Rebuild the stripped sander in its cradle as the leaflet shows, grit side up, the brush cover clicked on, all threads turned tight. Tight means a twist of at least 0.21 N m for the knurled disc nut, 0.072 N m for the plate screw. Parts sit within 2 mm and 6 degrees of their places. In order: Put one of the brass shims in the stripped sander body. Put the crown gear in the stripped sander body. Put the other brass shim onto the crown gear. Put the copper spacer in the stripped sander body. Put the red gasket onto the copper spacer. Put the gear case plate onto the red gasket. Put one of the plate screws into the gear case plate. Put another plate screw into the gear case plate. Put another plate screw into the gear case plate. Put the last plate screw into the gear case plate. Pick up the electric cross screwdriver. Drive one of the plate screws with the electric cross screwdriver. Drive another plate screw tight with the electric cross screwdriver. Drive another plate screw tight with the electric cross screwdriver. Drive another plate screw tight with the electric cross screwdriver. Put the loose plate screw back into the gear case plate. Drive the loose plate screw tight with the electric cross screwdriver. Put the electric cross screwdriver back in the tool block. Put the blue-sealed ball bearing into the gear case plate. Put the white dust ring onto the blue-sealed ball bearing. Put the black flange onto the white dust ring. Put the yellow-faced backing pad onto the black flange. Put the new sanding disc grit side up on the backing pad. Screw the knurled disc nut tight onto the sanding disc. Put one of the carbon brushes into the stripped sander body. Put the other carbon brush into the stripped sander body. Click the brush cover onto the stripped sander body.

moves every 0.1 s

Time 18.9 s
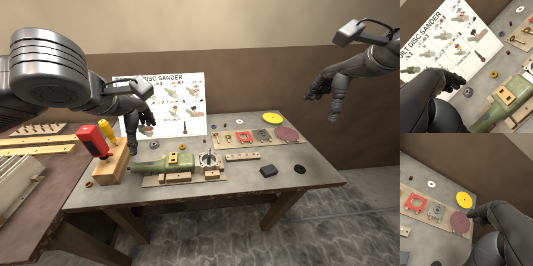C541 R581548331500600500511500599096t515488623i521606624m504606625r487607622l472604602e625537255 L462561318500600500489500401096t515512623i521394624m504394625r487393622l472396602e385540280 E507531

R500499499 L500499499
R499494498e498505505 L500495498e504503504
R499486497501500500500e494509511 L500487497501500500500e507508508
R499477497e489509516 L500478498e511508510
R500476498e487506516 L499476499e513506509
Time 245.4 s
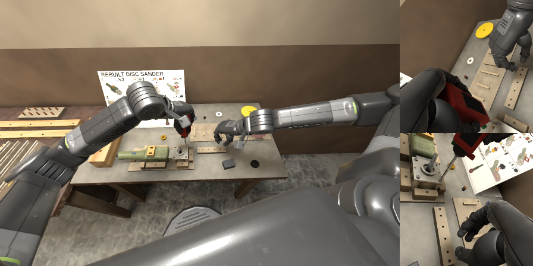C554 R526630331499600500421499561013t515533625i524561626m507561625r491541566l479539559e616550302 L487603331500600501443501418036t515479624i520429626m504429625r487431620l472433609e406582279 E483553

L498505499499501500500
hold
hold
hold
hold
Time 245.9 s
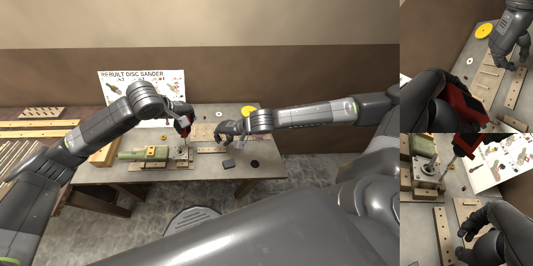C554 R526630331499600500421499561013t515533625i524561626m507561625r491541566l479539559e616550302 L487603331500600501442501419036t515479624i520429626m504429625r487431620l472433609e406582279 E483553

L498504499500501501500
hold
hold
L498505499499500500500
hold
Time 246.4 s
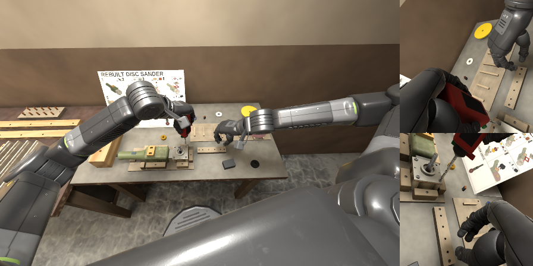C554 R526630331499600500421499561013t515533625i524561626m507561625r491541566l479539559e616550301 L487603331500600501441501419036t515479624i520429626m504429625r487431620l472433609e406582279 E483553

hold
hold
hold
hold
hold
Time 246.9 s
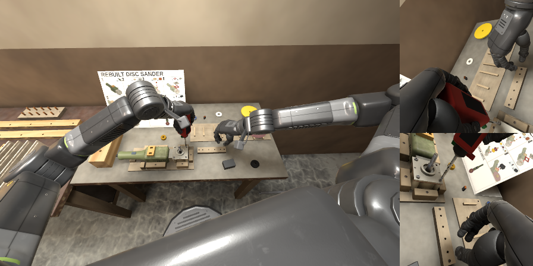C554 R526630331499600500421499561013t515533625i524561626m507561625r491541566l479539559e616550302 L487603331500600501441501419036t515479624i520429626m504429625r487431620l472433609e406582279 E483553

hold
hold
L499504499499501500500
hold
L498505499
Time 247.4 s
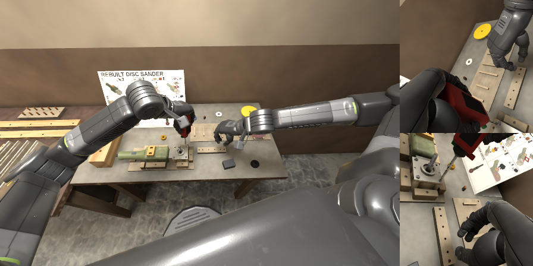C554 R526630331499600500421499561013t515533625i524561626m507561625r491541566l479539559e616550301 L487603331500600501440501420036t515479624i520429626m504429625r487431620l472433609e406582279 E483553

hold
hold
hold
L499504499499501500500
hold
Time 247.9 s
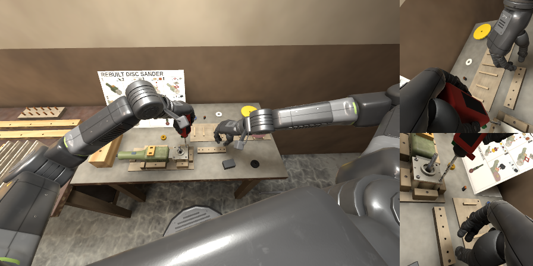C554 R526630331499600500421499561013t515533625i524561626m507561625r491541566l479539559e616550302 L487603331500600501440501420036t515479624i520429626m504429625r487431620l472433609e405582279 E483553

L498505499
hold
hold
L499505499499501500500
hold
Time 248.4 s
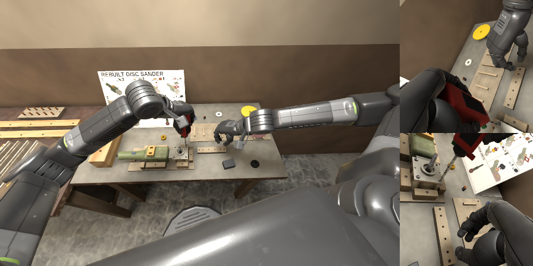C554 R526630331499600500421499561013t515533625i524561626m507561625r491541566l479539559e616550302 L487603331500600501439501421036t515479624i520429626m504429625r487431620l472433609e405582279 E483553

hold
hold
L498504498500501501500
hold
L498505499
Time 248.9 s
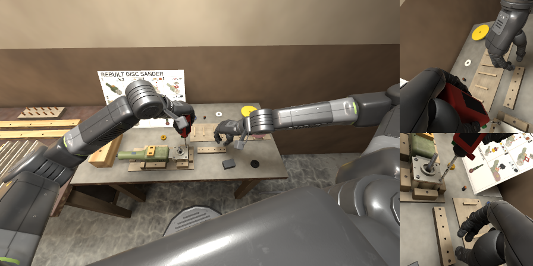C554 R526630331499600500421499561013t515533625i524561626m507561625r491541566l479539559e616550301 L487603331500600501438501421036t515479624i520429626m504429625r487431620l472433609e405582279 E483553

L498505499499500500500
hold
hold
hold
hold
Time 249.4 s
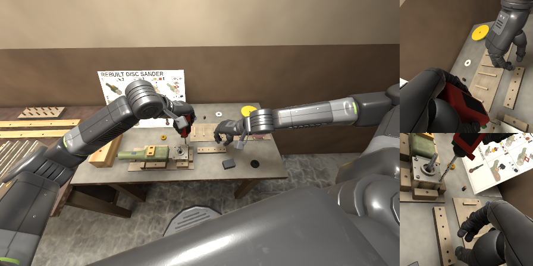C554 R526630331499600500421499561013t515533625i524561626m507561625r491541566l479539559e616550302 L487603331500600501438501421036t515479624i520429626m504429625r487431620l472433609e405582279 E483553

hold
hold
L498497499
L498491499
L499490500
